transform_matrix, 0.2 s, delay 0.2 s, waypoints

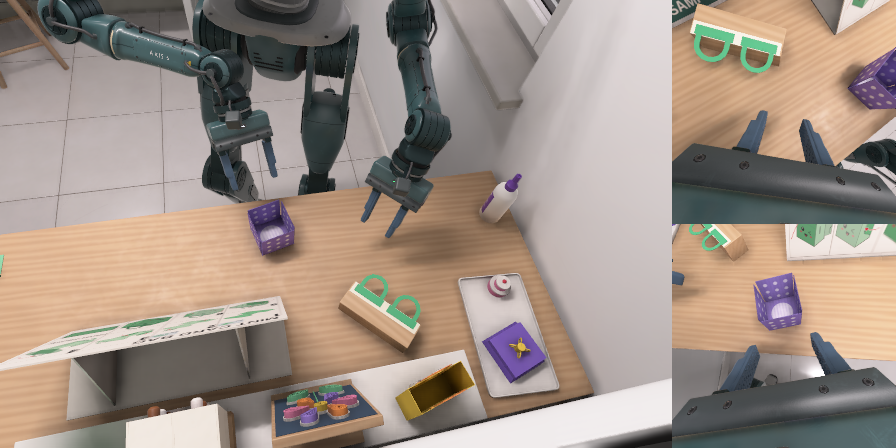R 292 32 91, 49 35 -80, 60 -80 2, 72. L 333 294 83, 43 -19 -88, -40 -91 1, 46. Base. Camera 770 230 812, -49 -2 -87, -19 98 8
right matrix: 0.630 0.600 0.493 0.292 0.486 -0.800 0.352 0.032 0.605 0.018 -0.796 0.091; gripper: 0.072
left matrix: 0.809 -0.404 0.428 0.333 -0.354 -0.915 -0.194 0.294 0.470 0.006 -0.883 0.083; gripper: 0.046
base: 0.000 0.000 0.000

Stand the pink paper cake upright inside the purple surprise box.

right matrix: 0.612 0.603 0.512 0.284 0.476 -0.798 0.371 0.029 0.632 0.017 -0.775 0.089; gripper: 0.079
left matrix: 0.855 -0.251 0.453 0.339 -0.219 -0.968 -0.122 0.338 0.470 0.005 -0.883 0.083
base: -0.001 0.000 0.000
